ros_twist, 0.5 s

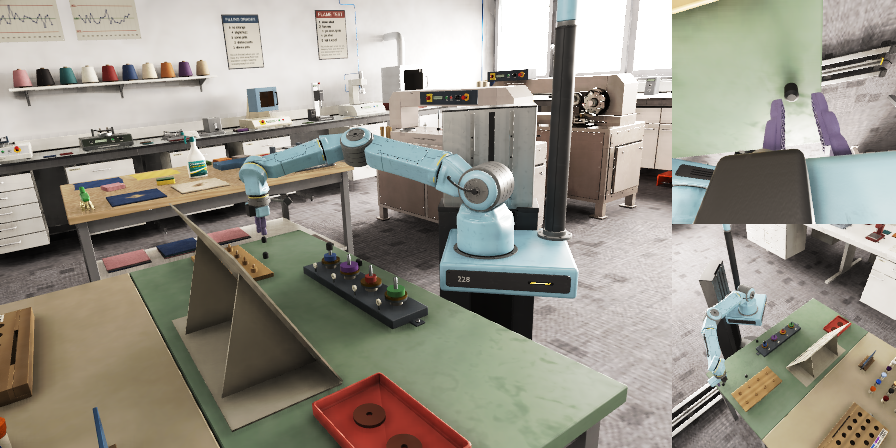R 45 -681 41, -1 0 -100, -64 -76 0, 28. Base. Camera 1317 25 481, -90 -32 -29, -31 95 -8

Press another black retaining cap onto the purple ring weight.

twist: {linear: {x: 0.001, y: 0.008, z: -0.044}, angular: {x: 0.00, y: 0.00, z: 0.00}}
gripper: {position: 0.028}
cmd_vel: {linear: {x: 0.000, y: 0.000}, angular: {z: 0.000}}
